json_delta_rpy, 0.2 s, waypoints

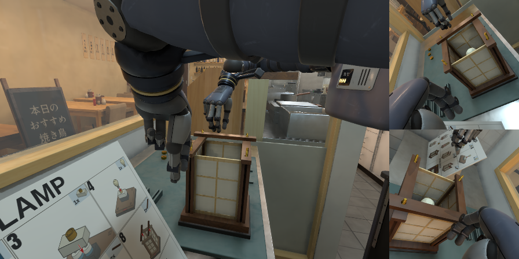R 427 -129 229, -3 3 -100, 57 82 1, 34, tips 15 22 124, 24 71 125, 6 71 125, -10 40 66, -22 39 60. L 521 229 244, 0 0 -100, 0 100 0, 20, tips 15 -29 124, 24 -65 125, 6 -64 125, -10 -40 66, -21 -39 60. Base. Camera 482 520 380, 4 -97 -24, -100 -5 2

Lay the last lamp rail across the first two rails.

{"right": {"position": {"x": 1.5, "y": -18.6, "z": -16.1}, "rotation": {"roll": 0.1, "pitch": 0.5, "yaw": -8.5}, "thumb": {"thumb_x": 0.1, "thumb_y": 0.7, "thumb_z": 0.0}, "index": {"index_x": 0.0, "index_y": -0.6, "index_z": 0.0}, "ring": {"ring_x": -0.1, "ring_y": -0.1, "ring_z": -0.4}, "little": {"little_x": 0.2, "little_y": 0.0, "little_z": 0.1}}, "left": {"position": {"x": 0.0, "y": 0.4, "z": -0.1}, "thumb": {"thumb_x": 0.0, "thumb_y": 0.1, "thumb_z": 0.5}, "index": {"index_x": -0.3, "index_y": 0.1, "index_z": 0.5}, "middle": {"middle_x": 0.0, "middle_y": 0.1, "middle_z": 0.0}, "ring": {"ring_x": 0.0, "ring_y": 0.1, "ring_z": -0.7}, "little": {"little_x": 0.5, "little_y": -0.2, "little_z": -0.5}}, "base": {"forward": -0.1, "left": 0.0, "turn_left": 0.0}}
